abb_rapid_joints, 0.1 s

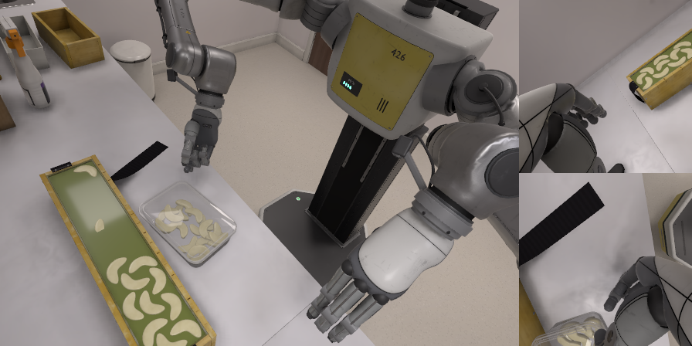R joints 78 64 -79 116 -110 52 38, 598 -103 67, 73 59 -34, -27 -21 -94, 14, tips 16 30 122, 18 72 124, 7 47 80, -11 43 71. L joints 47 64 -17 128 62 -102 55, 594 317 209, 0 0 -100, -100 0 0, 104, tips 9 10 133, 25 -112 135, 7 -113 135, -11 -113 131. Torso joints 692. Camera 856 343 632, -51 -45 -74, -76 63 14
T_ROB_R: MoveAbsJ [78.1,63.9,-79.1,116.3,-110.2,51.5,38.3], vmax, fine, tool0;
T_ROB_R: g_MoveTo 13.7;
T_ROB_R: Set_thumb [16.2,29.6,122.3];
T_ROB_R: Set_index [17.9,72.0,123.8];
T_ROB_R: Set_middle [6.6,46.9,80.1];
T_ROB_R: Set_ring [-10.9,43.2,71.0];
T_ROB_L: MoveAbsJ [46.9,64.1,-17.5,128.2,62.3,-101.8,54.7], vmax, fine, tool0;
T_ROB_L: g_MoveTo 103.7;
T_ROB_L: Set_thumb [8.8,9.9,133.1];
T_ROB_L: Set_index [24.9,-112.5,134.8];
T_ROB_L: Set_middle [6.5,-112.6,135.3];
T_ROB_L: Set_ring [-11.3,-113.2,131.3];
Set_torso [691.8];

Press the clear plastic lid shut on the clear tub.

T_ROB_R: MoveAbsJ [77.7,63.7,-79.2,111.6,-107.3,49.9,33.0], vmax, fine, tool0;
T_ROB_R: g_MoveTo 13.4;
T_ROB_R: Set_thumb [16.8,29.5,122.4];
T_ROB_R: Set_index [17.8,71.7,123.8];
T_ROB_R: Set_middle [6.5,47.1,80.4];
T_ROB_R: Set_ring [-10.9,43.2,71.1];
T_ROB_L: MoveAbsJ [46.9,64.0,-17.6,128.1,62.2,-101.7,54.6], vmax, fine, tool0;
